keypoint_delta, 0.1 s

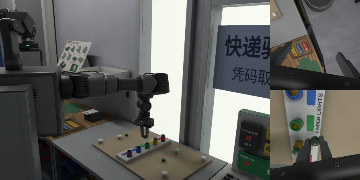R 65 646 1353, 4 100 6, -85 0 52, 22. L -598 197 1340, 0 100 0, -98 0 -19, 110. Base. Camera 737, 0 25 97, 100 0 0

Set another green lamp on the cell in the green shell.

R509493462495501502504501497 L500500500500500500500500500 B500500500
